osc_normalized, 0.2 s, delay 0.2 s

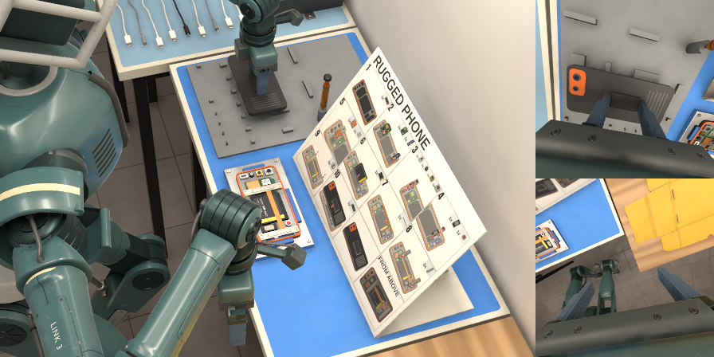R 300 -328 254, 0 0 -100, 0 -100 0, 110. L 426 289 60, 1 0 -100, 15 -99 0, 47. Base. Camera 233 -949 1360, 11 60 -79, 99 -14 2

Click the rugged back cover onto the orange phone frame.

[0.000, 0.000, 0.000, 0.000, 0.000, 0.000, -1.00, -0.011, -0.313, 0.002, 0.000, 0.000, 0.000, 0.29, 0.000, 0.000, 0.000]
